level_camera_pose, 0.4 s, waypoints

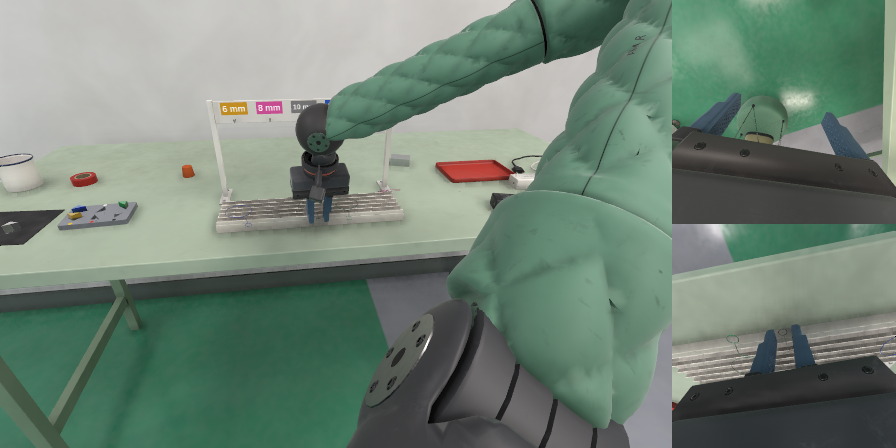R -36 370 650, -5 97 25, -98 0 -21, 22. L -517 245 257, 0 100 0, 46 0 89, 110. Camera 407, 0 52 86, 100 0 0
R491593413495597525402500479022 L371561314500600500546500589110

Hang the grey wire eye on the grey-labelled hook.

R491592413495597525402500480010
